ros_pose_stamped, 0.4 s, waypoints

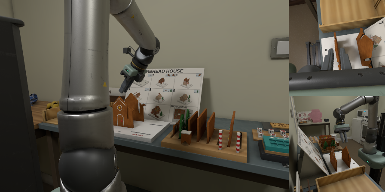R 446 186 188, 2 62 -79, 100 -5 -2, 14. Base. Camera -213 -270 299, 87 47 -18, 47 -88 -4
pose: {position: {x: 0.4456, y: 0.1865, z: 0.1884}, orientation: {x: -0.688, y: -0.648, z: -0.231, w: 0.231}}
gripper: {position: 0.0143}
base: {forward: 0.0000, left: 0.0000, turn_left: 0.000}

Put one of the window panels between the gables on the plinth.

pose: {position: {x: 0.4549, y: 0.1056, z: 0.2019}, orientation: {x: -0.819, y: -0.489, z: -0.243, w: 0.175}}
gripper: {position: 0.0203}
